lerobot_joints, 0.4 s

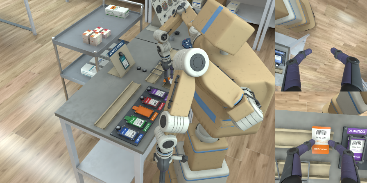R joints 76 95 -114 120 -63 -5 55, 104 -466 49, -21 15 -97, 57 82 0, 36, tips 0 -25 146, 0 27 146. L joints 139 -17 146 126 36 19 73, 324 332 226, 0 0 -100, 22 98 0, 53, tips 0 35 146, 0 -35 147. Torso joints 621. Base. Camera 492 925 1204, -9 -74 -66, -99 13 0
{"right_j1.pos": 75.7, "right_j2.pos": 95.3, "right_j3.pos": -114.4, "right_j4.pos": 119.9, "right_j5.pos": -63.1, "right_j6.pos": -4.9, "right_j7.pos": 55.2, "right_grip.pos": 28, "right_thumb_x.pos": 0.0, "right_thumb_y.pos": -25.4, "right_thumb_z.pos": 145.9, "right_index_x.pos": 0.0, "right_index_y.pos": 26.8, "right_index_z.pos": 146.4, "left_j1.pos": 138.6, "left_j2.pos": -17.0, "left_j3.pos": 146.1, "left_j4.pos": 125.5, "left_j5.pos": 35.9, "left_j6.pos": 19.2, "left_j7.pos": 73.1, "left_grip.pos": 42, "left_thumb_x.pos": 0.0, "left_thumb_y.pos": 35.3, "left_thumb_z.pos": 145.9, "left_index_x.pos": 0.0, "left_index_y.pos": -34.6, "left_index_z.pos": 146.7, "t1.pos": 620.8, "forward.pos": 0.0, "left.pos": 0.0, "turn_left.pos": 0.0}

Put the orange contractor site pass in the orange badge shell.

{"right_j1.pos": 78.0, "right_j2.pos": 86.6, "right_j3.pos": -110.1, "right_j4.pos": 126.3, "right_j5.pos": -67.9, "right_j6.pos": -6.5, "right_j7.pos": 71.3, "right_grip.pos": 16, "right_thumb_x.pos": 0.0, "right_thumb_y.pos": -23.0, "right_thumb_z.pos": 146.0, "right_index_x.pos": 0.0, "right_index_y.pos": 23.1, "right_index_z.pos": 145.5, "left_j1.pos": 138.5, "left_j2.pos": -16.9, "left_j3.pos": 146.1, "left_j4.pos": 125.4, "left_j5.pos": 35.8, "left_j6.pos": 19.2, "left_j7.pos": 73.1, "left_grip.pos": 42, "left_thumb_x.pos": 0.0, "left_thumb_y.pos": 35.3, "left_thumb_z.pos": 146.0, "left_index_x.pos": 0.0, "left_index_y.pos": -35.3, "left_index_z.pos": 146.8, "t1.pos": 620.9, "forward.pos": -0.1, "left.pos": 0.1, "turn_left.pos": 0.0}
